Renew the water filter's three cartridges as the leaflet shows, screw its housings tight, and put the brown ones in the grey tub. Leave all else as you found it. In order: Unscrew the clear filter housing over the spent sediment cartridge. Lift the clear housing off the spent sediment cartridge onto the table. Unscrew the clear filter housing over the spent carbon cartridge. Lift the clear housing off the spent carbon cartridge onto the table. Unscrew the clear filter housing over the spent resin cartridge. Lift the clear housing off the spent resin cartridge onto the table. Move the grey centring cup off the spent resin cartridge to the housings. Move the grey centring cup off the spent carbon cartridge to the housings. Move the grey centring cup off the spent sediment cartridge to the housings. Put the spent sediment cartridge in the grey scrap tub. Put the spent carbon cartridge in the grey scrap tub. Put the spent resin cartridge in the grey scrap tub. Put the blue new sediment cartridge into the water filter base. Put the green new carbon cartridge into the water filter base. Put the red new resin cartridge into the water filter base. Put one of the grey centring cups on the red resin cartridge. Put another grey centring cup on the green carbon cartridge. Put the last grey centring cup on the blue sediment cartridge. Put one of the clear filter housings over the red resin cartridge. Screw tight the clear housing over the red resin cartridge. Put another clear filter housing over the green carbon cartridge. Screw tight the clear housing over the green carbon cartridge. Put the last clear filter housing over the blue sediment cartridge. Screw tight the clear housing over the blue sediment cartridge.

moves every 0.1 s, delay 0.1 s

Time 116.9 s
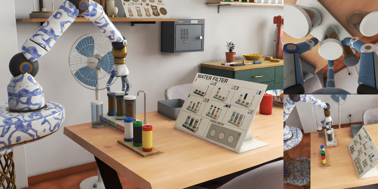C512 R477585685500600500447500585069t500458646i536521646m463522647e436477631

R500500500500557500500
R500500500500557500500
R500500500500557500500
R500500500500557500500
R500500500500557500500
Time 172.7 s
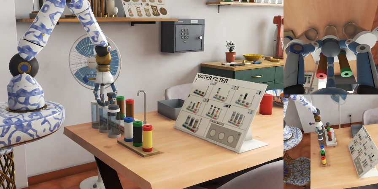C512 R460590662500600500509500600045t500470646i527515646m473515646e426467619

R500488500t500497500i502501500m498501500
R500481500500499500500t500495500i505503500m496503500
R501477502t500495500i504502500m496503500
R501479510500498500500
R502484518500496500500
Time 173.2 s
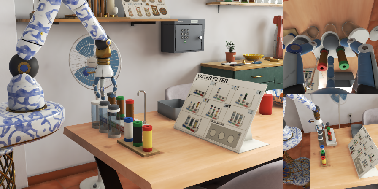C512 R460581664500600501507499600056t500464646i531518646m469518646e421464617

R504489526500496500500
R505493535500495500500
R505498544500494500500
R506500551500493500500
R506501553500493500500
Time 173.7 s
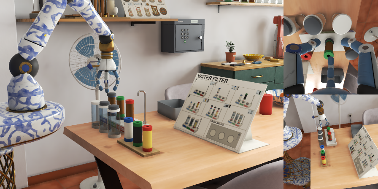C512 R462577685499600500496500600057t500463646i532518646m468518646e427470626

R506502551500493499500
R505504541501494499500
R503506529501495499500
R502504515
hold
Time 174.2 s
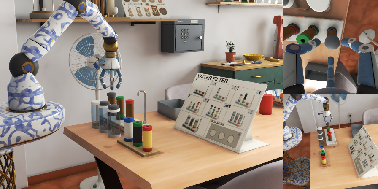C512 R465579704500600499486501599057t500463646i532518646m468518646e433479639

R500500499501500500500
hold
R499502500
R498510500
R498519500
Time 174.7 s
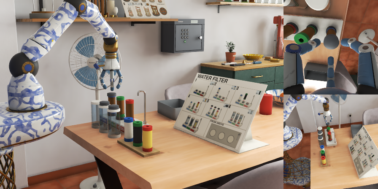C512 R464581704500600500486500599057t500463646i532518646m468518646e434480639

R498520500
R499515500501500500500
R500508499
hold
hold
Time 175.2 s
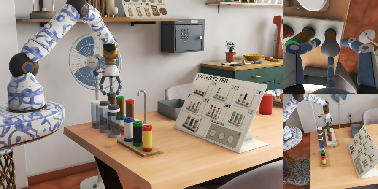C512 R464588704500600501486499599057t500463646i532518646m468518646e435482640

hold
Rt500504500i496498500m504498500
hold
R500499500500499500500t500504500m504498500
Rt500504500i496498500m504498500
Rt500504500m504498500
R500499500t500504500i496498500m504498500
